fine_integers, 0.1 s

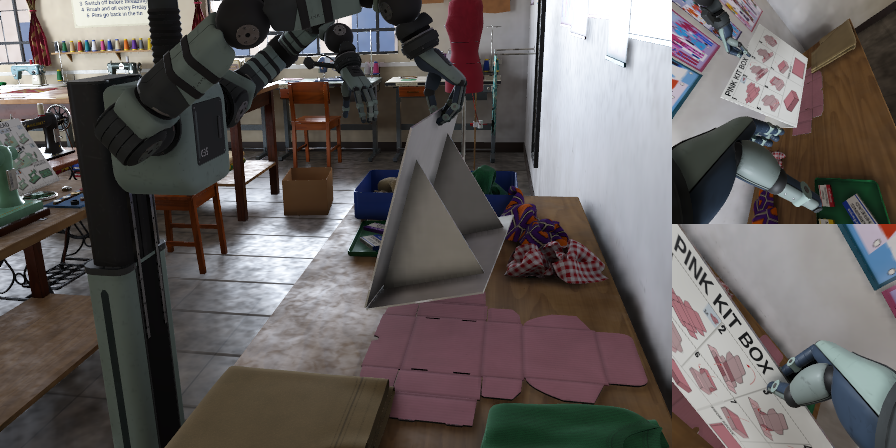R 627 -139 403, -17 -1 -99, 99 1 -17, 0, tips 14 31 104, 18 41 105, 4 41 105, -10 40 102. L 392 238 352, 0 0 -100, -65 76 0, 81, tips 13 10 103, 18 -89 104, 3 -89 105, -11 -90 102. Base. Camera 740 -1306 577, -24 92 -29, 97 24 -4
62726,-13893,40309,-21196,-21528,1899,0,1385,3146,10402,1784,4130,10525,406,4069,10466,-1022,3984,10186,39247,23841,35170,10922,-29418,30,8060,1262,1030,10331,1773,-8901,10426,338,-8950,10526,-1054,-9013,10209,0,0,0

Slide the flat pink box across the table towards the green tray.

62835,-13994,40298,-21193,-21518,1927,0,1784,6216,8711,1524,2279,9515,420,3507,10128,-994,3836,10117,39361,23770,35150,10915,-29408,28,8060,1262,1030,10331,1773,-8901,10426,338,-8950,10526,-1055,-9013,10209,4742,118,30
